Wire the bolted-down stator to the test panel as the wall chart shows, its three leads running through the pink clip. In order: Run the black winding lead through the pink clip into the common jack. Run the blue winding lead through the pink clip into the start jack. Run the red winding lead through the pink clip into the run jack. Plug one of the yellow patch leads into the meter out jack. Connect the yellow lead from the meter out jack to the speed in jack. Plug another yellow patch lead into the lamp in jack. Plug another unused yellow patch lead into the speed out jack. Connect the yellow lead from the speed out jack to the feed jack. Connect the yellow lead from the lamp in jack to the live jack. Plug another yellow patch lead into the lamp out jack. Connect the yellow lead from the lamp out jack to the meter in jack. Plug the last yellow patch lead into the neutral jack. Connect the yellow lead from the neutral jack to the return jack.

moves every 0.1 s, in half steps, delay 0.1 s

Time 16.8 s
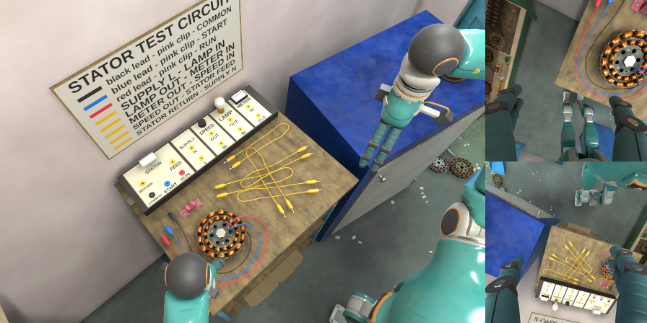C562 R568648343500600501453501411126t500425646i512574647m488574647e637618350 L474702271501600500546500589126t500575645i512426647m488426647e482659199

hold
B503500494
B512501480
B523501463
B532501449
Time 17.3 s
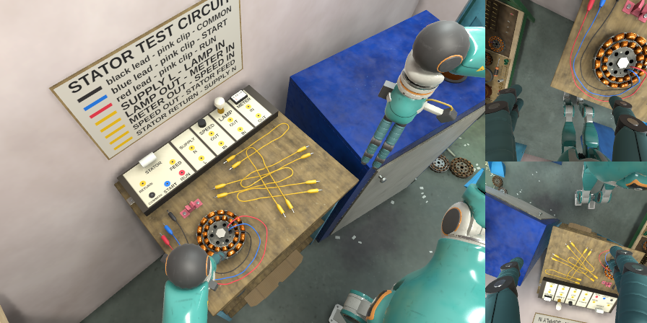C562 R570648345499600501450501413126t500425646i512574647m488574647e638618350 L473701278500600500549500587126t500575645i512426647m488426647e480659203

B536500441
B535500442
B530501450
B521501465
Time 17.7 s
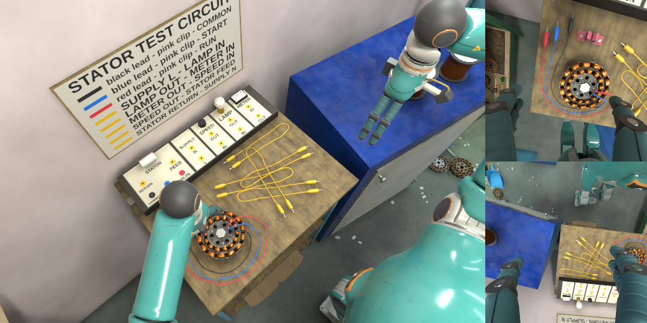C562 R574648358500600501436500423126t500425646i512574647m488574647e643618351 L467702308501600499563500577126t500575645i512426647m488426647e462659232

B510500483
hold
hold
hold
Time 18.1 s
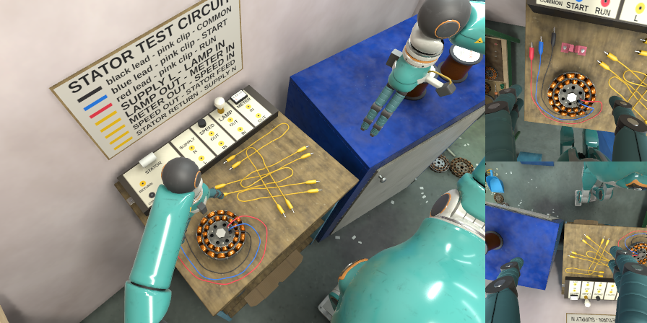C562 R576648361500600501432500426126t500425646i512574647m488574647e645618351 L467702316500600499567500574126t500575645i512426647m488426647e457659245

hold
hold
hold
hold
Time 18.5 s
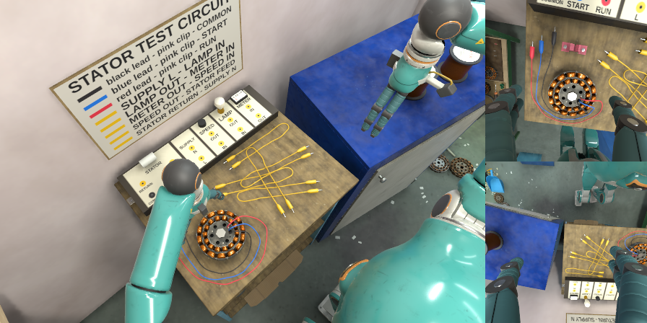C562 R576648361500600501433500426126t500425646i512574647m488574647e645618351 L467702316500600499567500574126t500575645i512426647m488426647e457659244

hold
hold
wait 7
L500502500500492500500t500493500i500507500m500507500
L498502499500482500500t500488500i500512500m500512500
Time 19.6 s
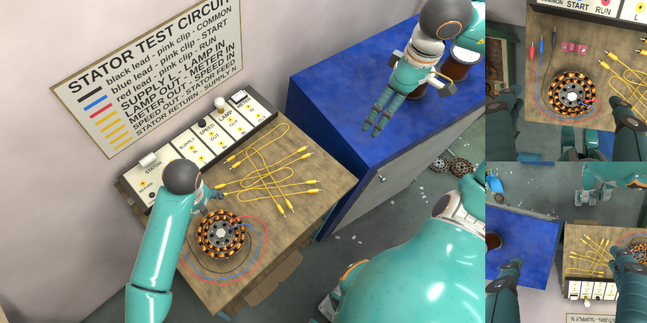C562 R576648361500600501433501426126t500425646i512574647m488574647e645618351 L467702316500600499566500575126t500575645i512426647m488426647e457659244

L496504500502470501500t500489500i500512500m500512500
L495504502502458501500t500491500i500511500m500511500
L492504503502450501500t500493500i500511500m500511500
L488504503502446501500t500494500i500511500m500511500
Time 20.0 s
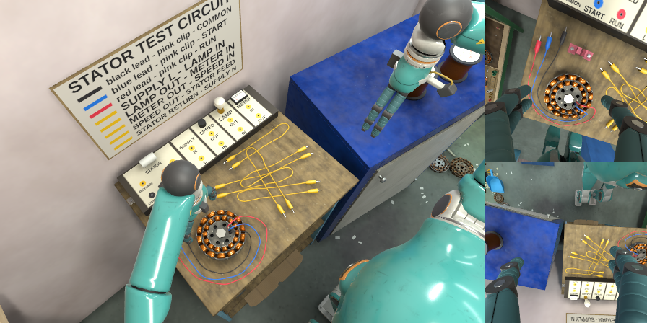C562 R576648361500600501433501426126t500425646i512574647m488574647e645618351 L466703316500600501540500591100t500560646i512443647m488443647e457659244

L485504504502446501500t500494500i500511500m500511500
L483502503502446501500t500494500i500509500m500509500
L482500505502446501500t500493500i500504500m500504500
L480500506503446499500t500492500i500503500m500503500
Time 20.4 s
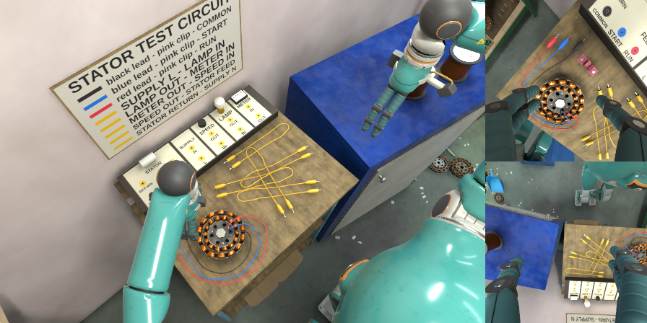C562 R576648361500600501433500426126t500425646i512574647m488574647e645618351 L463703317499600501506499600084t500554646i512453647m488453647e457659243

L480502506503446499500t500500499i500502500m500502500
L478502505503446499500t500489500i500512499m500512499
L477500507503446499500t500497500i500501500m500501500
L475500506502446501500t500496500i500502500m500502500
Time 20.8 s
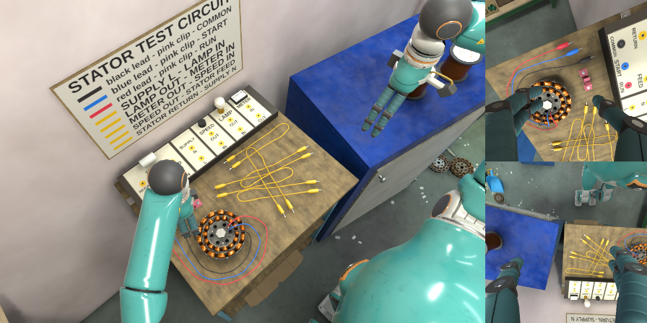C562 R576648361500600501433501426126t500425646i512574647m488574647e645618351 L458703318499600503465497594070t500546646i512460647m488460647e457659243

L475500506502446501500t500487498i500508499m500508499
L475500506504446500500t500500499i500497500m500497500e501492503
L475500506504446500500e502492501
L475500506503446499500
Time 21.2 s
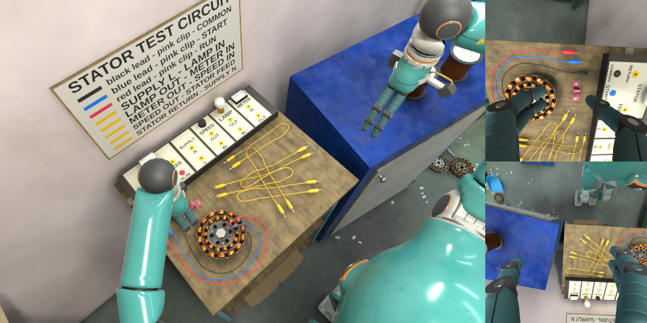C562 R576648361500600501433500426126t500425646i512574647m488574647e645618351 L453703320497600504430496571062t500540645i512461647m488461647e457658244

L477502507503446499500
L477504507503446499500
L477504507504446497500
L477506507504446497500
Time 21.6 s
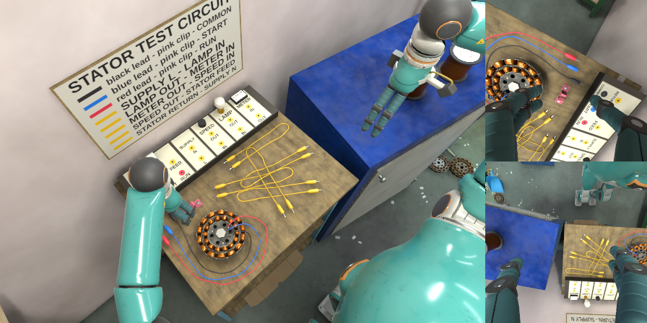C562 R576648361500600501433501426126t500425646i512574647m488574647e645618351 L447704321497600504407495537072t500545645i512456647m488456647e458658245

L478510505503446499500
L480512506503446499500
L482516505502446496500
L482522505502446496500
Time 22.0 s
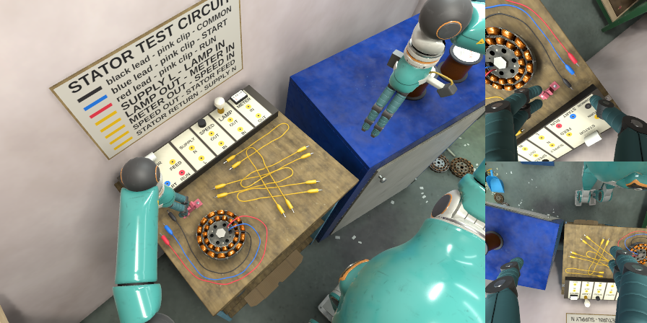C562 R576648361500600501433501426126t500425646i512574647m488574647e645618351 L443706322496600505400496497072t500545645i512456647m488456647e458659247

L485528504499446497500
L488530503497446496500
L489536504498448495500
L492542503498450495500
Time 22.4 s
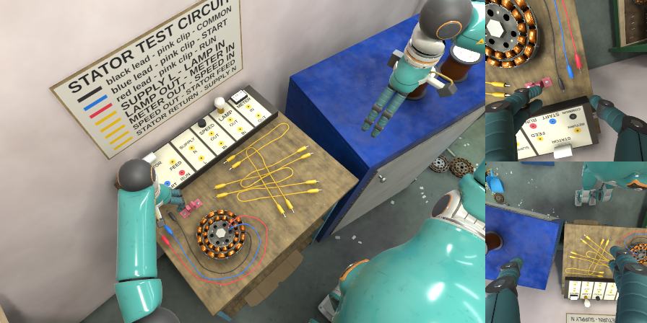C562 R576648361500600501433500426126t500425646i512574647m488574647e645618351 L439713323498600502412499453072t500545645i512456647m488456647e458663250

L495546502497460496500
L497544501496470498500
L498536499498484499500
L500524500500494500500
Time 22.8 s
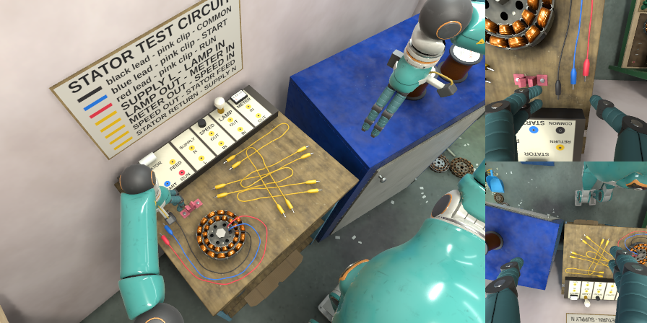C562 R576648361500600501433501426126t500425646i512574647m488574647e645618351 L439722323500600500425500434072t500545645i512456647m488456647e458666251

L500510500
hold
hold
L491514500
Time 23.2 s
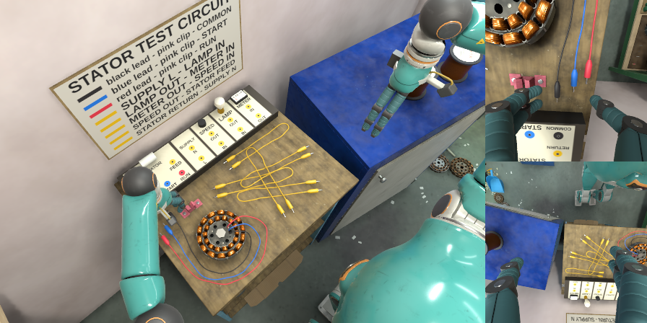C562 R576648361500600501433500426126t500425646i512574647m488574647e645618351 L439724323500600500426500433072t500545645i512456647m488456647e458667251

L483528499
L483538499
L487536498
L493526497500494500500
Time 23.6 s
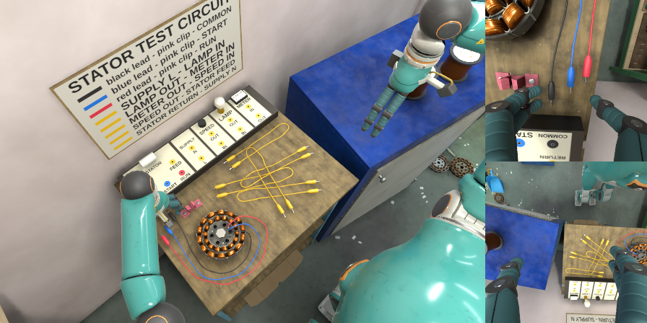C562 R576648361500600501433501426126t500425646i512574647m488574647e645618351 L436730323500600500426500433072t500545645i512456647m488456647e458670252

L500512496500484500500
L505502489502468501500
L508502484500454500500e493490481
L509502482500448500500
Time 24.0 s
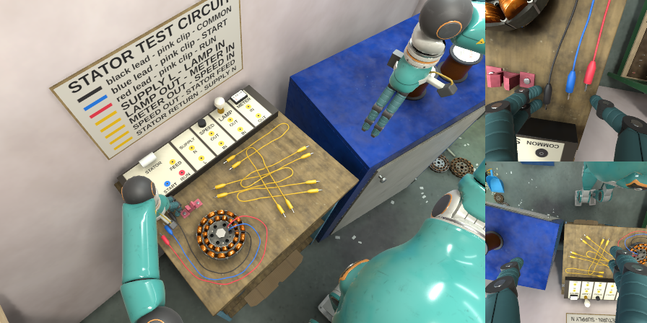C562 R576648361500600501433500426126t500425646i512574647m488574647e645618351 L436732321500600500439500421072t500545645i512456647m488456647e457672250

L510502485500446500500
L510502483500444500500
L509502482500446500500
L506502487500462500500
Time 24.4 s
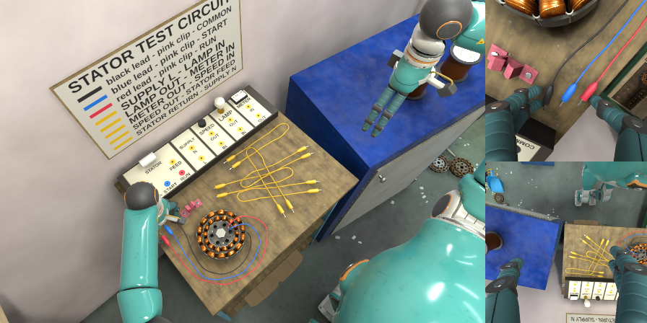C562 R576648361500600501433500426126t500425646i512574647m488574647e645618351 L438732317499600500475500403072t500545645i512455647m488456647e456670245

L503500493499478497500
L503500495498484499500
L504502497500486500500i500501500e500488500
L507502499500488500500e507450503
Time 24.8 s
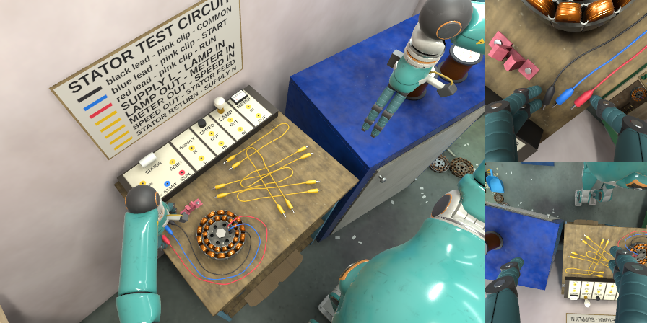C562 R576648361500600501433500426126t500425646i512574647m488574647e645618351 L439732316500600500493500400072t500545645i512455647m488455647e455670243

L503498499500488500500e514428509
L498490504500490500500e514444518
L498480514500494500500e511472519
L500472522
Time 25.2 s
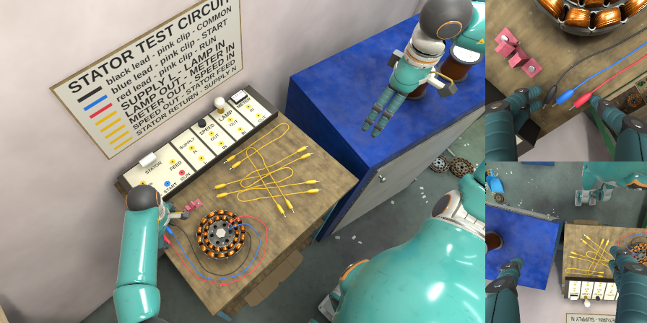C562 R576648361500600501433501426126t500425646i512574647m488574647e645618351 L439731316500600500501500400072t500545645i512456647m488455647e457658245

L500476522
L499484515
hold
hold
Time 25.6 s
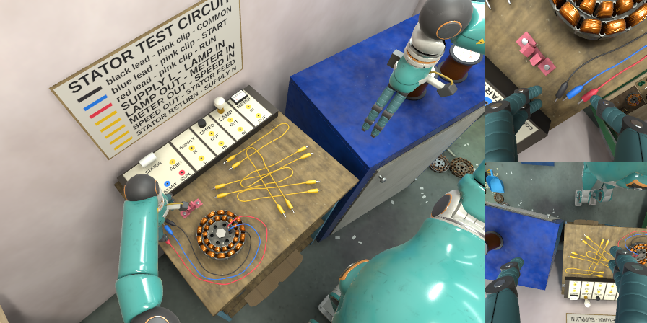C562 R576648361500600501433501426126t500425646i512574647m488574647e644618351 L440727320500600500501500400072t500545645i512456647m488455647e459657249

hold
hold
L504506502490506506500t500496495i500506492m500506493
L507512503481512513500t500491490i500512484m500512485
L506512505483512512500t500488485i500511485m500512485
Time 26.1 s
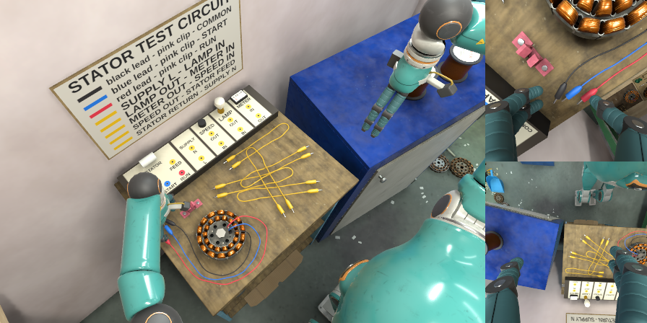C562 R576648361500600501433501426126t500425646i512574647m488574647e645618351 L440728320497600495498495400065t500543643i512460643m488460643e460657250

L503510504490506506500t500489489i500510491m500510490
L501508503496504505500i500510497m500510496
L502508501496504505500i500511499m500510499
L502508501494504504500t500497500i500511500m500511500
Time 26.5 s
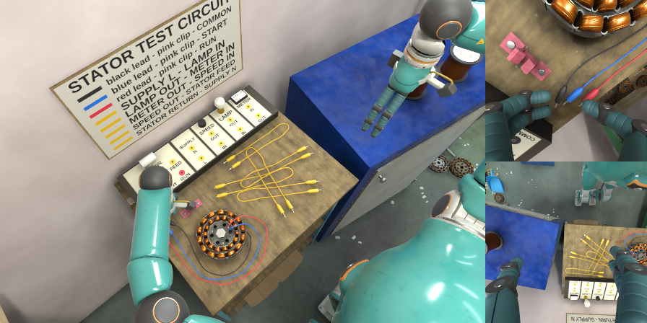C562 R576648361500600501433501426126t500425646i512574647m488574647e645618351 L440730321491599489494488401039t500529630i512474631m488474631e462657256

L502508501494504504500t500495500i500505500m500505500
L502508501494504504500t500491500i500504500m500505500
L502508501494504504500t500495500
L501508503496504505500t500496500i500502500
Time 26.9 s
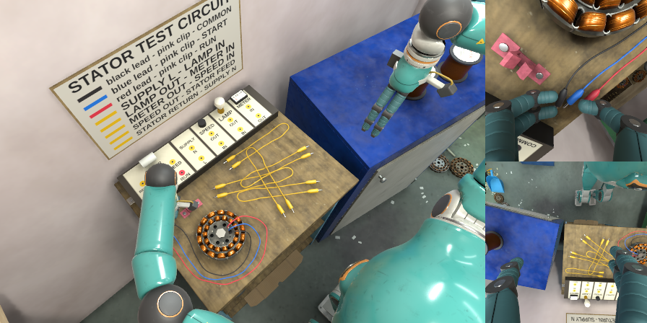C562 R576648361500600501433501426126t500425646i512574647m488574647e645618351 L441732321487598484491482402023t500523630i512482631m488482631e463658259

L501508503496504505500t500497500
L502508501496502503500t500498500
L502508501496502503500t500497498i500504499m500503499
L500510500t500498500i500501500m500499500
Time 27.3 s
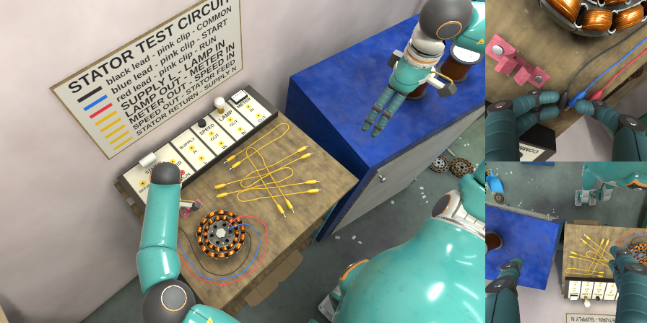C562 R576648361500600501433501426126t500425646i512574647m488574647e645618351 L441734321485597482489480403020t500520630i512483631m488483631e464658260

L500510500t500498500i500499500m500499500
L500508500i500498500m500499500
L502506501
hold
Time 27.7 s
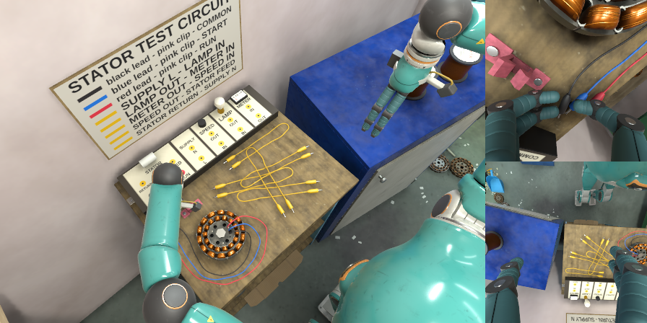C562 R576648361500600501433501426126t500425646i512574647m488574647e645618351 L441735321484597481489479403018t500518629i512483630m488483630e464659261

L500504500
hold
Li500500501
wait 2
L501502498500498500500
L499500497i500499501
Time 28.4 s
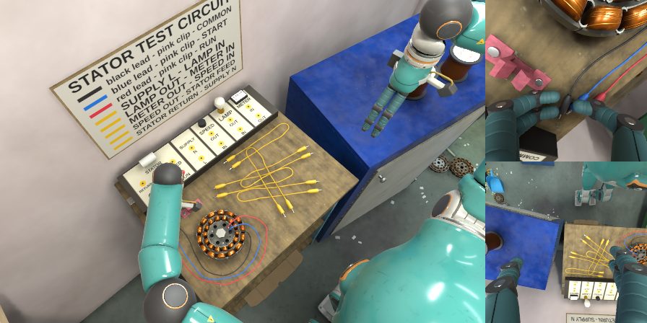C562 R576648361500600501433500426126t500425646i512574647m488574647e645618351 L441735321484597481489479403017t500518629i512484630m488483630e464659261

L498504499t500501501
L498506499
L500508500
Li500499500
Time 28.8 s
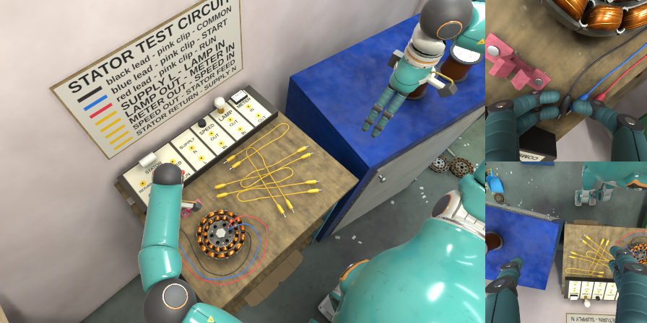C562 R576648361500600501433500426126t500425646i512574647m488574647e645618351 L441735321484597481490480403017t500518629i512483631m488483630e464659261

hold
hold
L499504497t500501502
hold
L498506499498498499500
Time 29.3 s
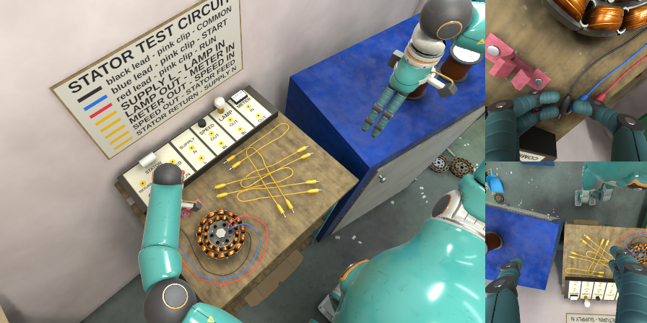C562 R576648361500600501433500426126t500425646i512574647m488574647e645618351 L441735321484597481490480403017t500518629i512483630m488483630e464659261

L500510500
L500510500500500500500t500502502
hold
hold
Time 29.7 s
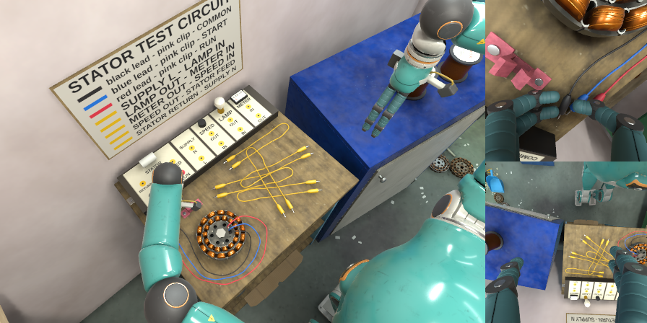C562 R576648361500600501433500426126t500425646i512574647m488574647e645618351 L441735321484597481491479403017t500517629i512483630m488483630e464660262

Lt500496501i500504500m500505500
Li500505500
L499510497t500496500m500505500
Lt500500501i500505500m500505500
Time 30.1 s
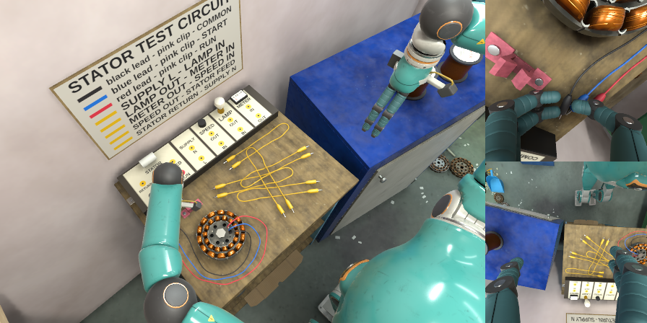C562 R576648361500600501433500426126t500425646i512574647m488574647e645618351 L441735321484597481491479403012t500515629i512486630m488486630e464660262

Lt500502500m500505500
Li500504500m500505500
Li500505500m500505500
Lt500501500m500505500
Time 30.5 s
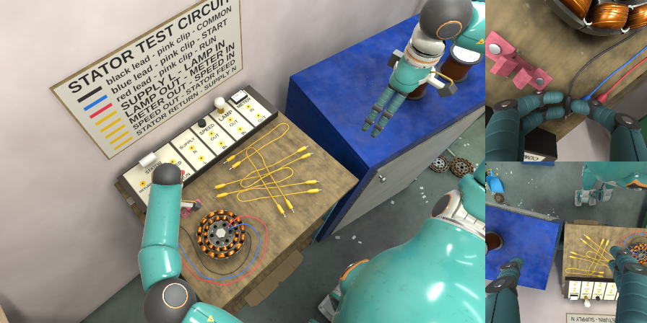C562 R576648361500600501433500426126t500425646i512574647m488574647e645618351 L441736322485597482491480402008t500515630i512488630m488491631e464660261

Li500504500
Lt500499500m500501500
Lt500491495i500504497m500505496
Lt500484490i500509494m500511492
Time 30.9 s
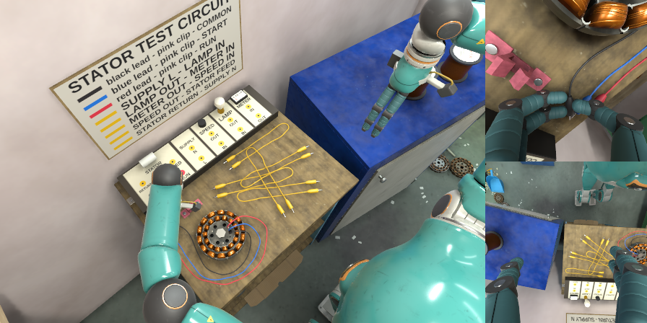C562 R576648361500600501433500426126t500425646i512574647m488574647e645618351 L441736321485597481491480403006t500517630i512493630m488494631e464660261

Lt500479486i500512492m500516489
hold
L500502500t500479485i500513492m500518488
L500498500
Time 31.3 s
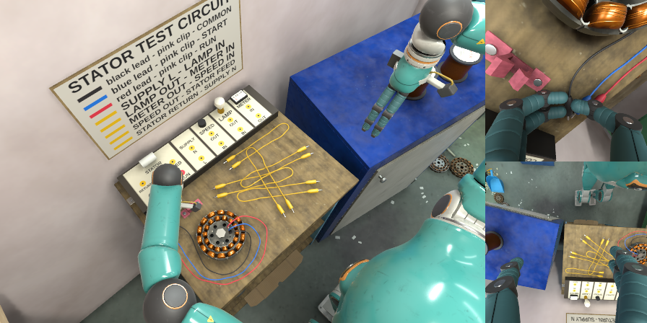C562 R576648361500600501433500426126t500425646i512574647m488574647e645618351 L441736321484597481491479403004t500515630i512494629m488493631e464660261

L500486500
L500470500t500481486i500512493m500517488
L502464501t500484489i500509495m500515491
L502468501m500514491
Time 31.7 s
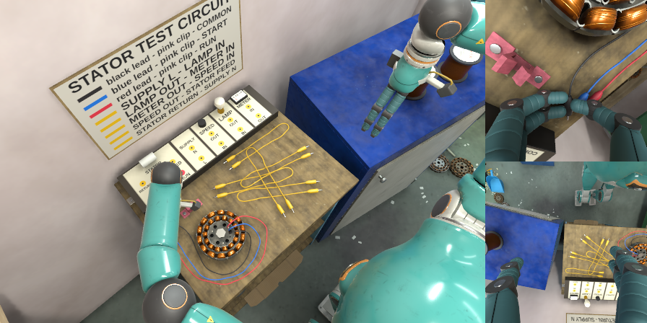C562 R576648361500600501433500426126t500425646i512574647m488574647e645618351 L441733321484597481491479403004t500515631i512494630m488493632e464658261

L500478500
hold
hold
hold
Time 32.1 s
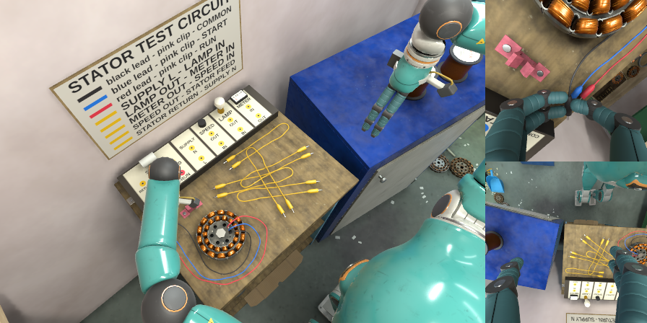C562 R576648361500600501433501426126t500425646i512574647m488574647e645618351 L441728321484597481491479403004t500515631i512494630m488493632e464656260

L505490494503506499500
L513478486504512500500
L523460475508520502500
L532444465513530502500
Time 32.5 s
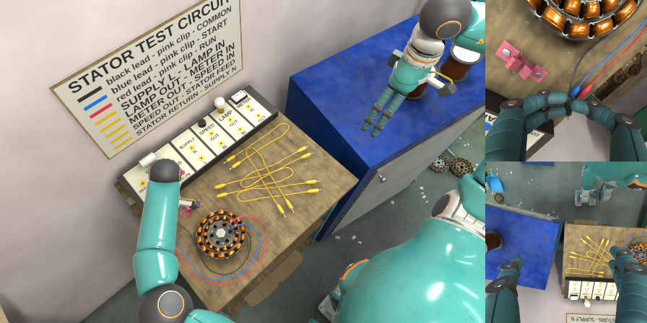C562 R576648361500600501433500426126t500425646i512574647m488574647e645618351 L442726320484597483486481403004t500514631i512494630m488493632e463654257

L541430455517538501500t500484488m500515490
L547420449517542501500
L548416445516542503500t500482486i500511493m500517488e500456398
L550414446516538503500t500480484i500512492m500518487e506462399
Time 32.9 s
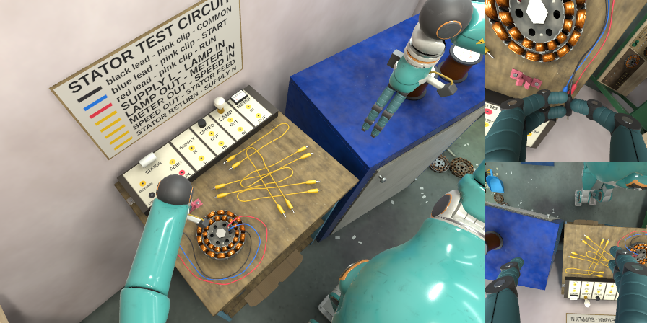C562 R576648361500600501433500426126t500425646i512574647m488574647e645618351 L451711311479598500461491408004t500515631i512494630m488493632e460644237

L551416449513530504500t500479484i500513492m500519487e509474411
L550416451513522506500e515476423
L547414454511512510500
L543414456508502511500
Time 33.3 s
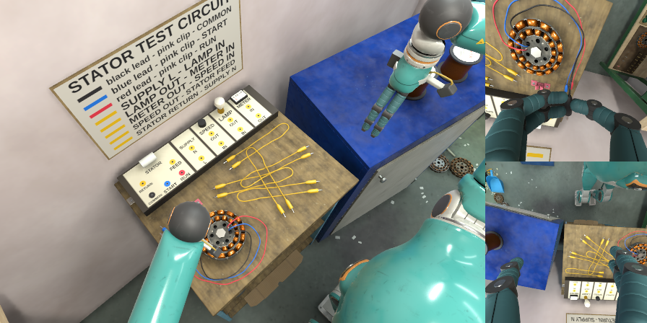C562 R576648361500600501433500426126t500425646i512574647m488574647e645618351 L462692300477596517440499420004t500514631i512494630m488493632e462637217

L529414458509496513500
L509416462510490516500
L481422466511484519500
L455430474511480519500
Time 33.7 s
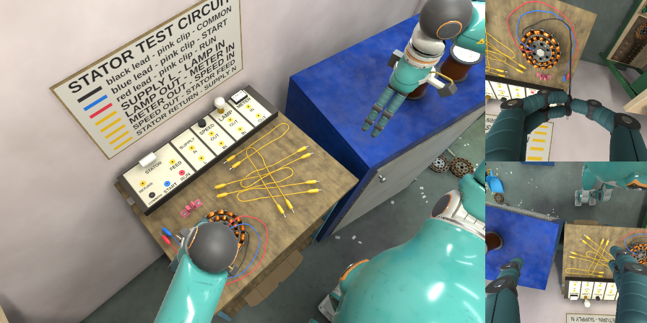C562 R576648361500600501433500426126t500425646i512574647m488574647e645618351 L467673291466591524442499419004t500514631i512494630m488493632e466633207

L432446485509476518500t500482486i500510494m500517488
L415464497507474514500t500485488i500508495m500515490
L404484507506474512500t500483486i500510494m500516488
L397496517504474511500t500481485i500511493m500518487
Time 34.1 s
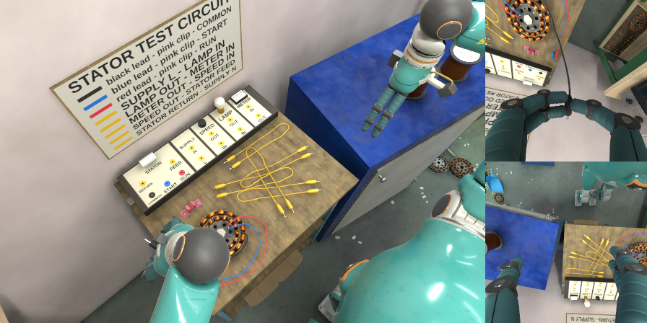C562 R576648361500600501433500426126t500425646i512574647m488574647e645618351 L453661288451584523457499410004t500514631i512494630m488493632e467632204

L398506524502476510500t500480483i500513492m500519486
L399514529501480507500
L403526536502482505500
L407536542502484505500
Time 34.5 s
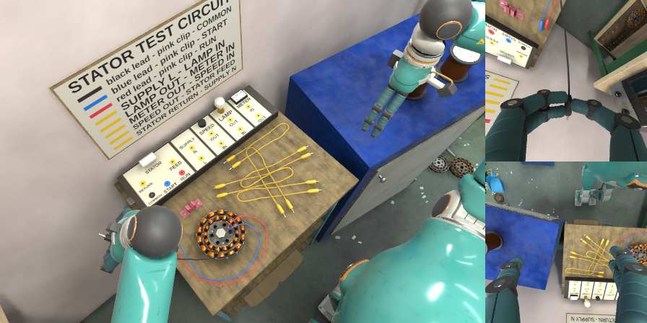C562 R576648361500600501433501426126t500425646i512574647m488574647e645618351 L431662292443581515473499404004t500514631i512494630m488493632e465634211

L410544545502486505500
L413546547502488505500
L423542545500490504500e494514564
L436536540500492504500
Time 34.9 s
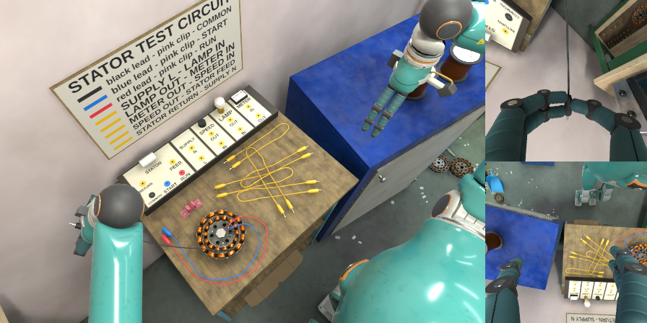C562 R576648361500600501433501426126t500425646i512574647m488574647e645618351 L409671302439579508486499401004t500514631i512494630m488493632e462638227

L455524529502494505500
L472518517501496503500
L485508508t500481485i500512493m500518487
Lt500484488i500509495m500516489
